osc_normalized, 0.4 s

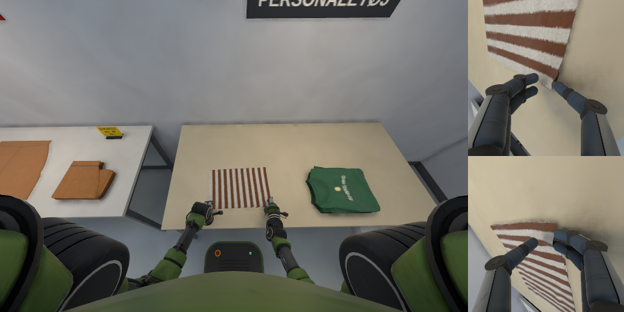R 389 -207 832, 57 1 -82, -81 13 -57, 24, tips 0 -21 146, 12 21 146, -12 20 147. L 368 142 831, 59 0 -81, -80 -14 -58, 24, tips 0 21 146, 12 -20 147, -12 -20 146. Base. Head 0 57. Camera 101 0 1829, 54 0 -84, 0 -100 0

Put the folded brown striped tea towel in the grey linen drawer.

[-0.134, -0.001, 0.124, 0.000, 0.000, 0.000, 0.53, 0.000, -0.019, 0.000, 0.000, 0.018, 0.000, 0.000, 0.021, 0.001, -0.131, -0.001, 0.125, 0.000, 0.000, 0.000, 0.53, 0.000, 0.022, -0.004, 0.000, -0.016, -0.001, 0.000, -0.018, 0.000, 0.000, 0.000, 0.000, 0.000, 0.000]
